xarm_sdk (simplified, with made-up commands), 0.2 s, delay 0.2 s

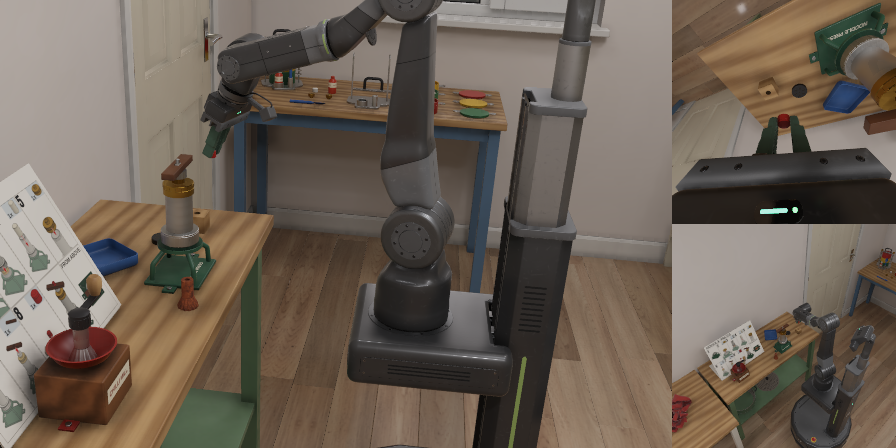R 495 -175 215, 38 -13 -92, 31 95 -1, 17. Base. Camera 89 1390 737, 8 -92 -39, -99 -11 5
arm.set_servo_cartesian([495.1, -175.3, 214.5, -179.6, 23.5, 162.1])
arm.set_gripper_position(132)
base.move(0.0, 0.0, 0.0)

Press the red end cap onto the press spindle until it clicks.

arm.set_servo_cartesian([508.9, -83.0, 283.3, -180.1, 23.9, 173.3])
arm.set_gripper_position(0)
base.move(0.0, -0.1, 0.0)
